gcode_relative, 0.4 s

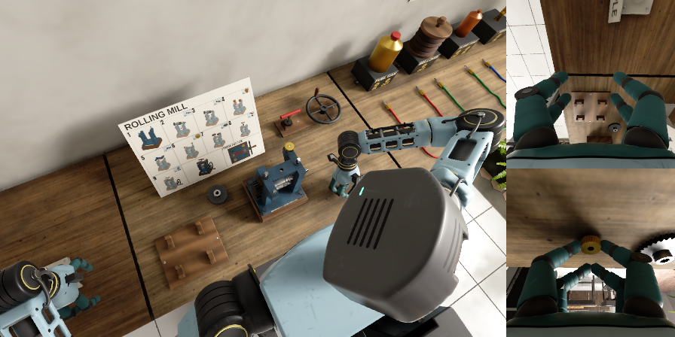R 222 -274 26, -42 -2 -91, 5 -100 0, 21, tips 18 -18 131, 19 19 131, -19 7 126, -19 -5 126. L 268 533 201, 0 0 -100, 100 1 0, 61, tips 19 39 131, 19 -39 131, -19 -39 131, -19 39 131. Base. Camera 104 183 915, 35 -21 -91, -44 -90 4

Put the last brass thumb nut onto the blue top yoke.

T1 G91 G1 X4.8 Y17.2 Z55.1 A0.0 B0.0 C7.6 S6.1
T2 G91 G1 X0.0 Y0.0 Z0.0 A0.0 B0.0 C0.0 S61.6
